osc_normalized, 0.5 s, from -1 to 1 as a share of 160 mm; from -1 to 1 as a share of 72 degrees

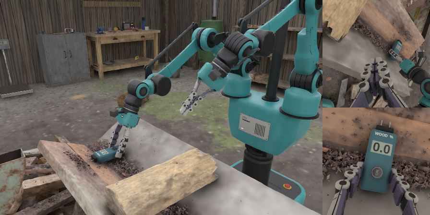R 848 -151 772, 47 1 -88, -1 -100 -2, 51. L 702 87 982, 53 -33 -79, 56 -56 61, 0. Camera 1217 619 1285, -57 -73 -37, -79 62 -1

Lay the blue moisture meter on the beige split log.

[-0.005, 0.041, 0.203, 0.000, 0.000, 0.003, 0.29, -0.130, 0.233, 0.008, 0.035, 0.021, 0.015, 0.31]
